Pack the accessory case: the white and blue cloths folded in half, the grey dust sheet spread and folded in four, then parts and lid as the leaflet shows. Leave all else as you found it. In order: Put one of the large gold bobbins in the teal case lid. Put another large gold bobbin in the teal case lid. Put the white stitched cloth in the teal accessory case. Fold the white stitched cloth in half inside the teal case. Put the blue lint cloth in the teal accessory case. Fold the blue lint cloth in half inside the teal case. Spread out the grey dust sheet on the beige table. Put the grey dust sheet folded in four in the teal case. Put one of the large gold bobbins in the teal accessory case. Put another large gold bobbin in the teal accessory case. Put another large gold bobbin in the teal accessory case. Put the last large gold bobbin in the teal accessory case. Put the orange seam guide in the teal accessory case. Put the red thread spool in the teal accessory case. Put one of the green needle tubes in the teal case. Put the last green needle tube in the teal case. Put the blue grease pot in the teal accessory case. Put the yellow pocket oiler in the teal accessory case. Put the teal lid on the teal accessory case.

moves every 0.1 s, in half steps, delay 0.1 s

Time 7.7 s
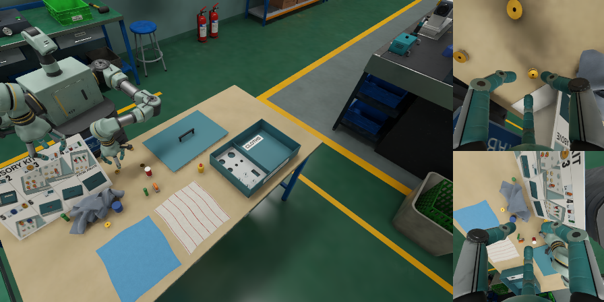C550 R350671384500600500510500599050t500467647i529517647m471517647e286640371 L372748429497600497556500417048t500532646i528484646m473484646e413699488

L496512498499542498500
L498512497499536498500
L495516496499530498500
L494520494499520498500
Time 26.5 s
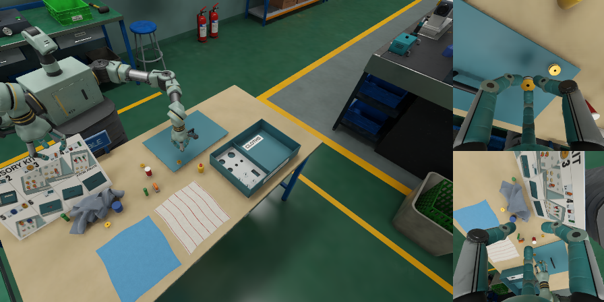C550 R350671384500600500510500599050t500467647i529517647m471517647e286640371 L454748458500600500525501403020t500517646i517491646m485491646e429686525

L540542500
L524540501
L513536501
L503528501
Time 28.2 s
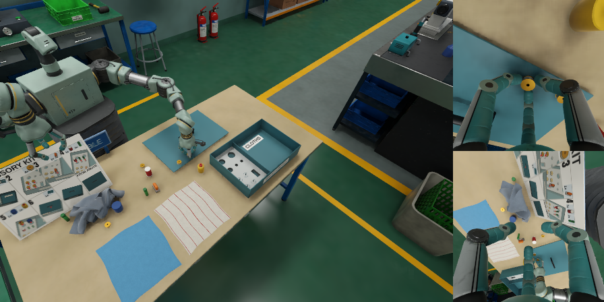C550 R350671384500600500510500599050t500467647i529517647m471517647e286640371 L461760458500600500525500403025t500520646i519490646m483490646e427693520

Lt500511500i508495500m490494500
Lt500511500
Lt500505500m496498500
Lt500499500
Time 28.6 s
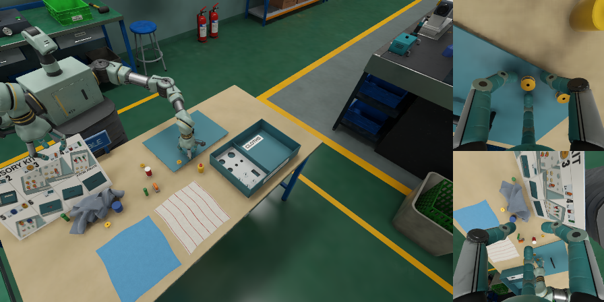C550 R350671384500600500510500599050t500467647i529517647m471517647e286640371 L461760458500600500525500403045t500532646i526485646m474485646e427693520

Lt500498500i498501500m502501500
Lt500495499i493504498m506504498
Lt500492497i489506496m511506496
Lt500500501i502499501m498499501
Lt500503501
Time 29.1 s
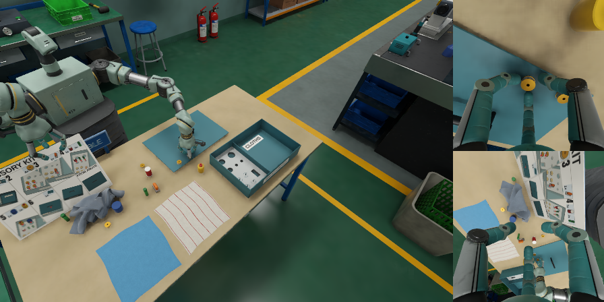C550 R350671384500600500510500599050t500467647i529517647m471517647e286640371 L461760458500600500525500403030t500525645i519489644m481489644e427693520

hold
Lt500503501
Lt500501500
L499496503i501499500m498499500
L499490503
L499482503i501499500
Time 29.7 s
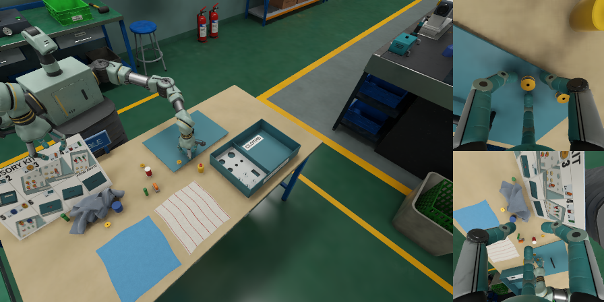C550 R350671384500600500510500599050t500467647i529517647m471517647e286640371 L461760458500600500525500403044t500530646i526485647m474485646e427693520

L497470502
L495462503500498500500m501500500
L492454505500494500500
L487446509500488500500
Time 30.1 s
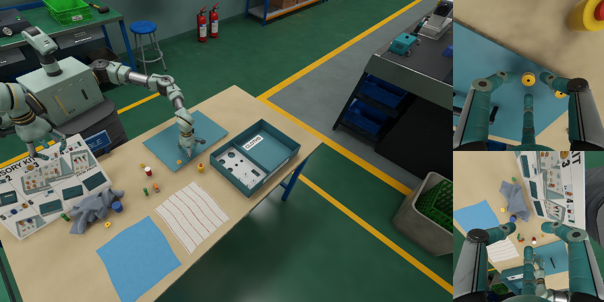C550 R350671384500600500510500599050t500467647i529517647m471517647e286640371 L461755458500600500526500403045t500530646i526485647m474485646e428691520

L478438514500478500500
L472432520500468500500
L467428523498462501500e504474536
L463426524498460501500e503474534
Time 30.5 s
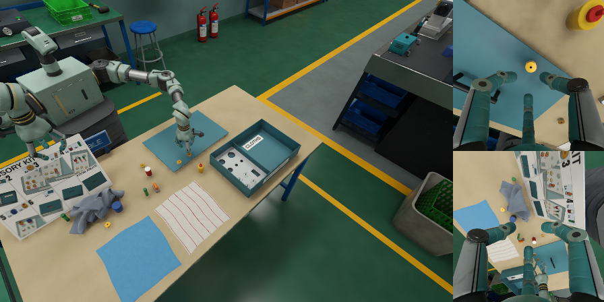C550 R350671384500600500510500599050t500467647i529517647m471517647e286640371 L458746460501600500538500408044t500530646i526485647m474485646e429685524

L458428524500458500500e502476532
L454430525501458502500
L448434523501458502500
L446438523501458502500
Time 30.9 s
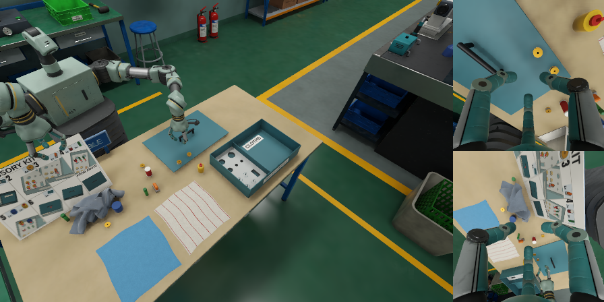C550 R350671384500600500510500599050t500467647i529517647m471517647e286640372 L451734464500600500560500420044t500530646i526485647m474485646e429681531

L442440520500458500500
L440440522500458500500
L440440522500458500500
L440440522501458502500
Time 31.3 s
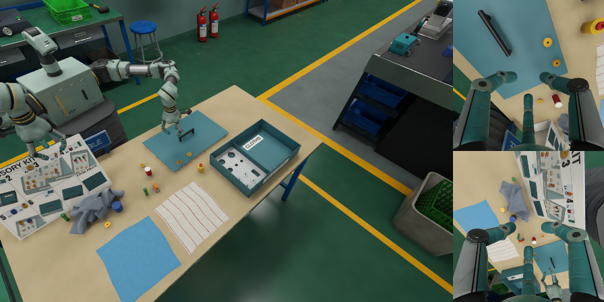C550 R350671384500600500510500599050t500467647i529517647m471517647e286640372 L442724467501600500577499437044t500530646i526485647m474485646e429677536

L440440522501458502500
L440440522501458502500
L440442522501458502500
L442442520500458500500
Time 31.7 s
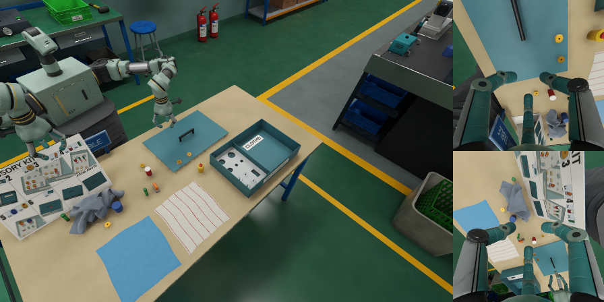C550 R350671384500600500510500599050t500467647i529517647m471517647e286640372 L432714471500600500590500457044t500530646i526485647m474485646e429673539

L442444520500458500500
L444444519500460500500
L451452517501466502500
L462462515501474502500
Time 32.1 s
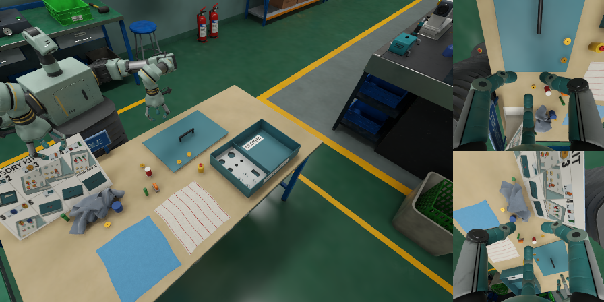C550 R350671384500600500510500599050t500467647i529517647m471517647e286640372 L423705475501600500598499480044t500530646i526485647m474485646e428669541

L475476509501484502500
L485486507500490500500
hold
L497496502
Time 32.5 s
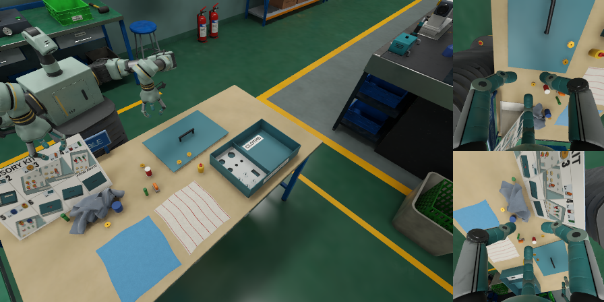C550 R350671384500600500510500599050t500467647i529517647m471517647e286640372 L419701476500600500600500490044t500530646i526485647m474485646e428666541

hold
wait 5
B500501500
B500504500
L497498502 B500509499
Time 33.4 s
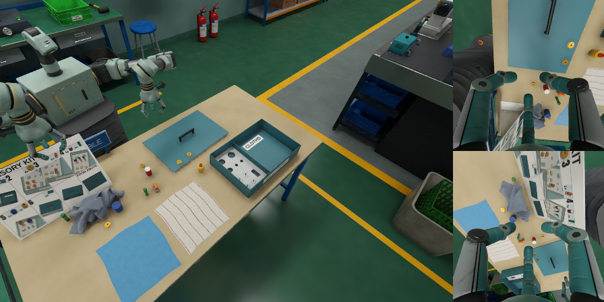C550 R350671384500600500510500599050t500467647i529517647m471517647e286640372 L419701476500600500600500491044t500530646i526485647m474485646e428666541

B499514499
B499519498
B499523498
L500498504 B499528497
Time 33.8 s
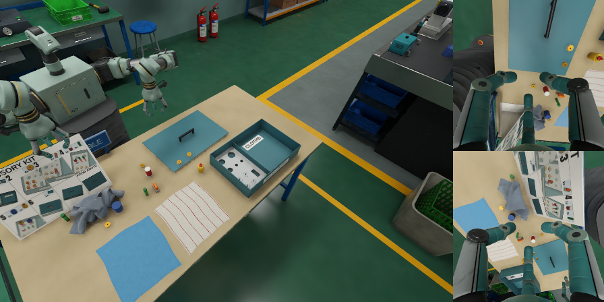C550 R352671388500600500511500599050t500467647i529517647m471517647e289640376 L421701480500600501600500491044t500530646i526485647m474485646e431666545

B499532497
B499537497
B499541497
B498546496
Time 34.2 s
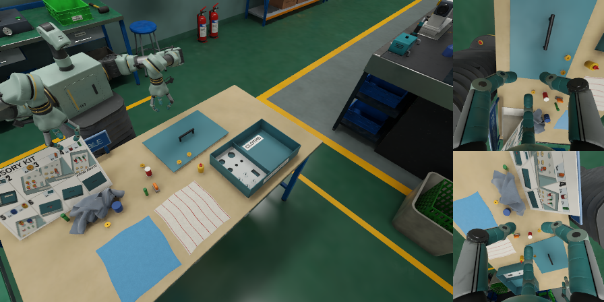C550 R358671398500600500511500599050t500467647i529517647m471517647e295640386 L428701489500600500599500490044t500530646i526485647m474485646e438666554

B498550496
B498553496
B498556495
B498560495
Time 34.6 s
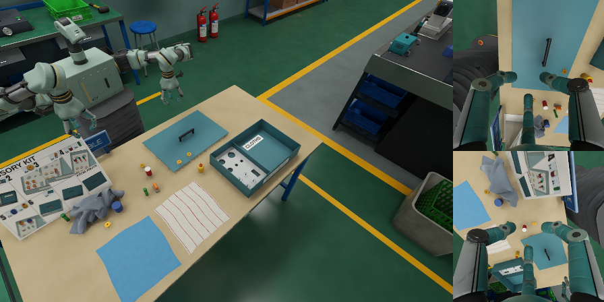C550 R368671414500600500512500599050t500467647i529517647m471517647e305640403 L439701504500600500599500489044t500530646i526485647m474485646e450666569

B498563495
B498566495
B498569494
B498571493
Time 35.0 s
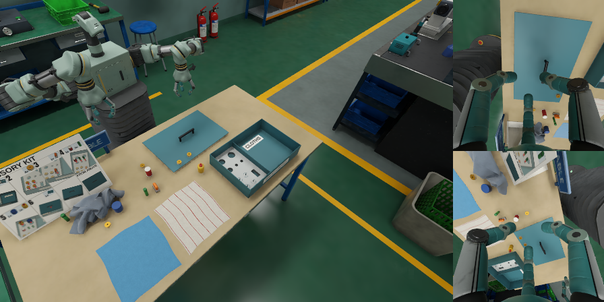C550 R381671434500600500514500599050t500467647i529517647m471517647e317640424 L453701523500600500599500487044t500530646i526485647m474485646e465666588

B497573493
B497575494
B497577494
B498578494
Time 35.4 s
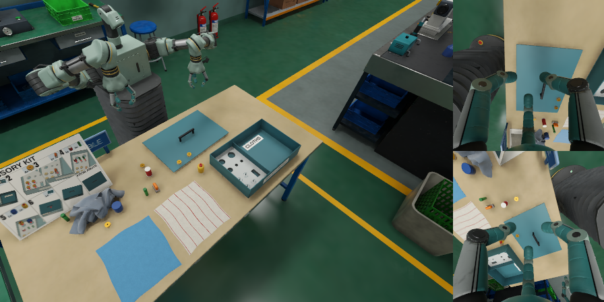C550 R396671457500600500516500599050t500467647i529517647m471517647e332640448 L470701545500600500599500485044t500530646i526485647m474485646e483666610

B498579493
B498579493
B497579493
B497579493
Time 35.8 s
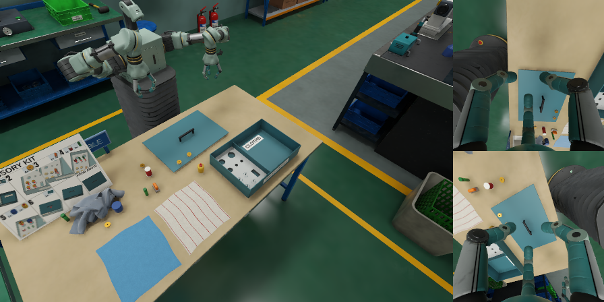C550 R414671482500600500518500598050t500467647i529517647m471517647e349640474 L489701568500600500599500483044t500530646i526485647m474485646e503666633

B497579493
B498579493
B498578494
B498577494
